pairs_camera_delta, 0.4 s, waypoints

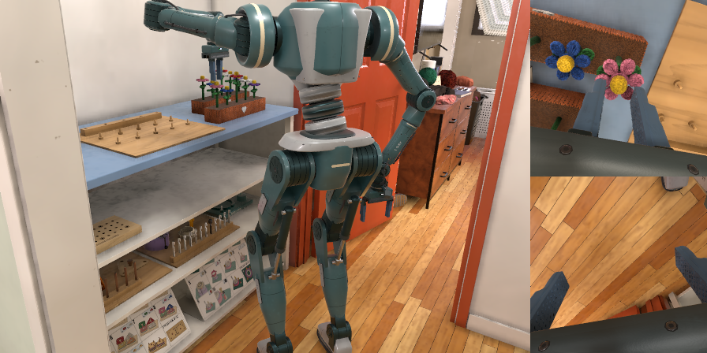R 448 162 1786, -1 93 36, -93 12 -35, 110. L -189 -386 1703, -1 93 36, -54 30 -79, 27. Base. Camera 1283, 1 -93 -36

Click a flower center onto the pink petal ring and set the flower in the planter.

L: position x=+33 y=-40 z=-15 rotation rx=-0.6 ry=+17.6 rz=+6.6 grip=+50 | base forward=+0 left=+0 turn_left=+0.0
